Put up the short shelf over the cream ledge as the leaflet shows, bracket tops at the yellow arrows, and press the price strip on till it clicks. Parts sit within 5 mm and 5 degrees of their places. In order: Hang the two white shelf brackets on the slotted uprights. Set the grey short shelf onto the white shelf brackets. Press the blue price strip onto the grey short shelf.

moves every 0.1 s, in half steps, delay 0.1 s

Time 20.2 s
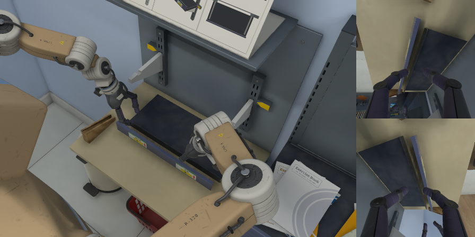C552 R516727393486592536421511439031t500476646i500524646e533639318 L467727430537593497536489593032t500525646i500477647e390637425

R513552529497472495500 L523552521503528505500
R514538522498480497500 L518538517502520503500
R511524514500488496500 L511524514503512501500
R505514509501494497500 L505516509503506501500
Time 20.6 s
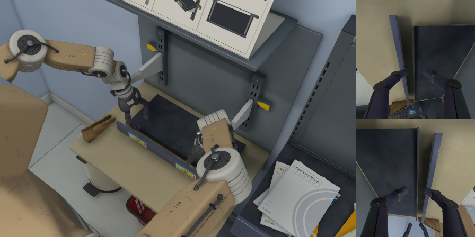C552 R519739400480594528438510422031t500476646i500524646e524648329 L473739435532594490557490581032t500525646i500477647e403647419

R501508502 L501508502
hold
hold
R498510497502502496500 L497510499503498498500
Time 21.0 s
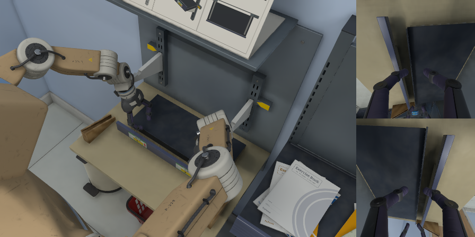C552 R520742401481594527441511420031t500476646i500524646e521651331 L474742436531595490560489580032t500525646i500477647e406650417

R498522497506502494500 L497524499506500494500
R497524495 L496524498
R498516497 L497516499
R503512501502500496500 L501512502503498498500
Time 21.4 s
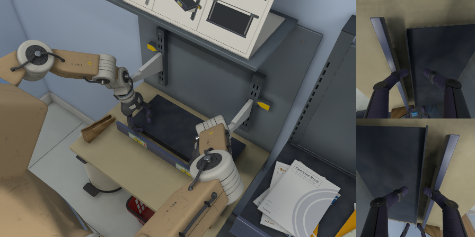C552 R520746401483594529440514421031t500476646i500524646e522653331 L474746437533594492559486579032t500525646i500477647e405653417

R505510504506500494500 L503510505505498497500
R506508506507500493500 L504510507507500496500i500499500
R507512507509500495500i500501501 L505514509510500494500e497524499
R509520511509500495500 L506520510510500494500e497530499
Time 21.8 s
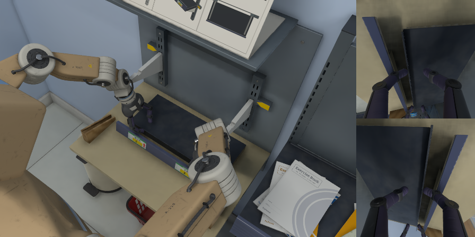C552 R521748403486594532441518421032t500476646i500525646e521655331 L475748438535594495559483579034t500525646i500474647e406655417

R509526511507500493500i500497501 L506528513510500494500i500504500
R509532511509500492500i500495501 L508534514512500493500i500506500
R507522512511500491500t500506500i500502500 L509522511511500491500t500495500i500498500
R507504507513502490500t500512500 L505504509513498490500t500489500i500496500
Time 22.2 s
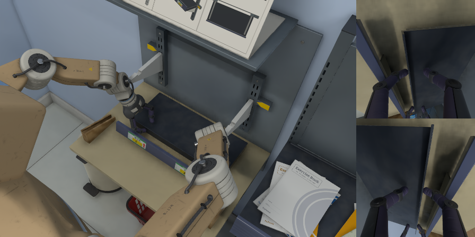C552 R523752405488593536442523422031t500476646i500524647e520658331 L476752440538593499558477578032t500525646i500476646e406659416

R504496507514502492500t500512500i500502499 L506498506513498490500t500489500
R503498505509500495500t500506497i500482495 L505498504t500497499i500506499
Rt500515490i500461483 Lt500490494i500527491
Rt500526481i500446467 Lt500478486i500546477
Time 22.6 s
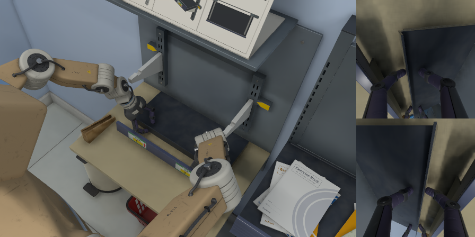C552 R525753407494590542443532424023t500487646i500528647e522659330 L478753442543590506556468576026t500514646i500472647e404660417

Rt500527481i500452464 Lt500473483i500547471
Rt500528481i500461471 Li500534477
Ri500462472 Lt500478485i500535474
Lt500473482i500539471
